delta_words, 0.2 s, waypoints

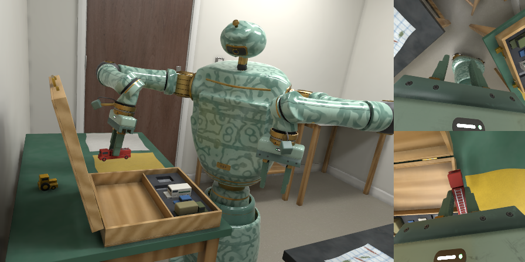R -222 345 911, -15 98 -11, -55 1 84, 24. L 244 326 734, 0 100 -1, -92 0 40, 44. Base. Camera 464, 3 26 96, 99 -12 0

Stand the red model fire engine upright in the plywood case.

R right 54 up 1 near 9 cw 2 close 2
